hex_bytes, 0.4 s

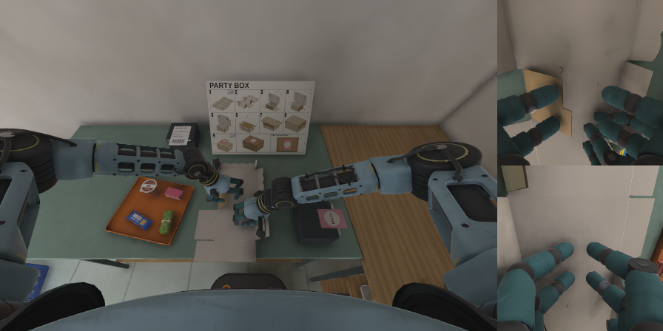R -26 613 212, -54 84 -1, -84 -54 -1, 12, tips 19 -14 131, 19 14 131, -19 14 131, -19 -14 131. L -64 597 288, 39 92 0, 92 -39 2, 36, tips 18 26 111, 19 -26 111, -19 -28 112, -19 26 111. Base. Head 0 54. Camera 634, 0 81 58, 100 0 0

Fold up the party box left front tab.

800800800800800800D187F37FE7F98008008008008008008008008007FA7588A0A437EE7FDADB8008008008008008008008037EA800800800800800800800800
